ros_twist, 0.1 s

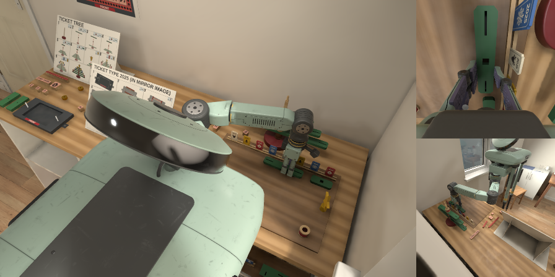R 667 -165 35, 0 -1 -100, 100 -3 0, 33. Base. Camera -133 -242 986, 60 33 -73, 48 -88 0

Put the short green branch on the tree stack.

twist: {linear: {x: 0.033, y: 0.029, z: 0.173}, angular: {x: 0.00, y: 0.00, z: 0.00}}
gripper: {position: 0.020}
cmd_vel: {linear: {x: 0.000, y: 0.000}, angular: {z: 0.00}}
